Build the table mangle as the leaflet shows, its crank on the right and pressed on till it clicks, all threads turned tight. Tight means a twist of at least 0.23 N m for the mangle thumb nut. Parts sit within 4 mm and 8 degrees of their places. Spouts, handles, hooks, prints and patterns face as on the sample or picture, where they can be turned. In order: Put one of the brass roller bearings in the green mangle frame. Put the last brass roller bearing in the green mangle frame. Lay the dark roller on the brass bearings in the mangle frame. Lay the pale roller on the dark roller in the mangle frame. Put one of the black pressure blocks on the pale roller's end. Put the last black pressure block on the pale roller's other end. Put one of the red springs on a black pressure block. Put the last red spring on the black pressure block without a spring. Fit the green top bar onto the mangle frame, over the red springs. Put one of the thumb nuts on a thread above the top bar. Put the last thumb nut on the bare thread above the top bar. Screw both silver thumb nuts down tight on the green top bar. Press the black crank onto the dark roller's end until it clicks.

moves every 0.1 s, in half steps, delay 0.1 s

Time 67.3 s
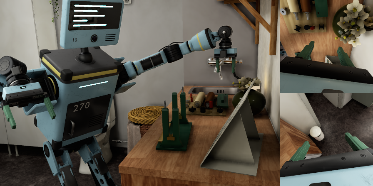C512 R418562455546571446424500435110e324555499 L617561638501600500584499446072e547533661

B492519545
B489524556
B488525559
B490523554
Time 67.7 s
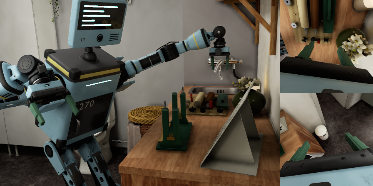C512 R440562464552571452432500426110e342555496 L615561670501600500590499456072e544533684

B492517541
L498498493 B495510524
hold
hold
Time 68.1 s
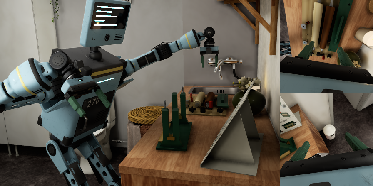C512 R463562478558571459442500418110e361555496 L610561704501600499595499468072e537533709

hold
hold
hold
hold
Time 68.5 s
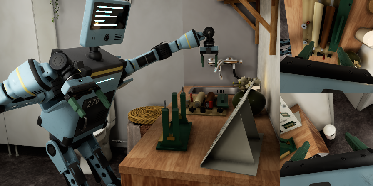C512 R462562477558571459442500418110e360555496 L609561703501600500595499468072e537533708

hold
hold
L500516500
L500538500
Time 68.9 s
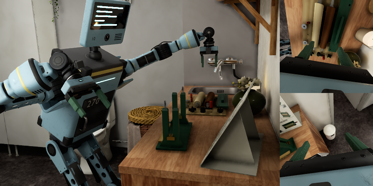C512 R462562477558571459442500418110e360555496 L609561703501600500595499468072e537533708

L500568500
L501588498
L500590500
L500580500
